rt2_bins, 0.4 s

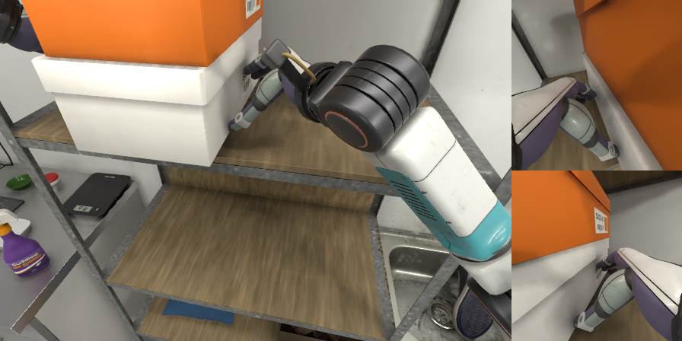R 526 -15 542, 44 66 -61, 89 -26 37, 93, tips 16 -12 122, 22 97 121, 4 105 123, -13 106 120, -28 101 98. L 576 193 549, -8 -54 -84, -97 23 -5, 93, tips 15 12 122, 22 -101 120, 4 -105 123, -12 -106 119, -28 -102 98. Camera 113 -5 720, 78 -5 -62, -6 -100 0

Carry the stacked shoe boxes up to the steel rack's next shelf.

0 162 88 127 132 126 124 27 126 128 128 127 129 128 128 128 128 128 128 128 128 128 128 166 87 126 133 127 123 23 128 128 128 128 128 128 128 128 128 128 128 128 128 128 128
